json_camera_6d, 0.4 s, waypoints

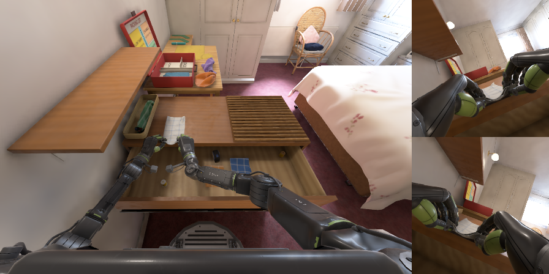R -148 27 761, -41 -10 90, -2 -99 -12, 0, tips 16 42 123, 21 56 125, 4 57 125, -12 53 121, -28 55 109. L -230 28 758, 40 -12 91, 0 99 13, 0, tips 16 -43 123, 21 -57 126, 4 -53 125, -13 -49 122, -28 -52 109. Base. Head 0 50. Camera 1308, 0 -64 -77
{"right": {"position": [-0.148, 0.027, 0.761], "rotation": [-0.911, 0.063, -0.408, -0.015, -0.993, -0.120], "gripper": 0.000, "thumb": [0.016, 0.042, 0.123], "index": [0.021, 0.056, 0.125], "middle": [0.004, 0.057, 0.125], "ring": [-0.012, 0.053, 0.121], "little": [-0.028, 0.055, 0.109]}, "left": {"position": [-0.230, 0.028, 0.758], "rotation": [0.915, 0.049, -0.401, 0.003, 0.992, 0.127], "gripper": 0.000, "thumb": [0.016, -0.043, 0.123], "index": [0.021, -0.057, 0.126], "middle": [0.004, -0.053, 0.125], "ring": [-0.013, -0.049, 0.122], "little": [-0.028, -0.052, 0.109]}, "base": [0.000, 0.000, 0.000], "head": [0.000, 0.873]}

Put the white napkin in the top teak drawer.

{"right": {"position": [-0.147, 0.025, 0.757], "rotation": [-0.914, 0.061, -0.402, -0.010, -0.992, -0.128], "gripper": 0.000, "thumb": [0.017, 0.055, 0.118], "index": [0.021, 0.047, 0.122], "middle": [0.005, 0.052, 0.123], "ring": [-0.012, 0.052, 0.121], "little": [-0.028, 0.054, 0.109]}, "left": {"position": [-0.230, 0.025, 0.755], "rotation": [0.914, 0.052, -0.402, 0.003, 0.991, 0.135], "gripper": 0.000, "thumb": [0.017, -0.061, 0.115], "index": [0.020, -0.044, 0.121], "middle": [0.005, -0.049, 0.123], "ring": [-0.013, -0.049, 0.122], "little": [-0.028, -0.052, 0.109]}, "base": [0.000, 0.000, 0.000], "head": [-0.002, 0.874]}
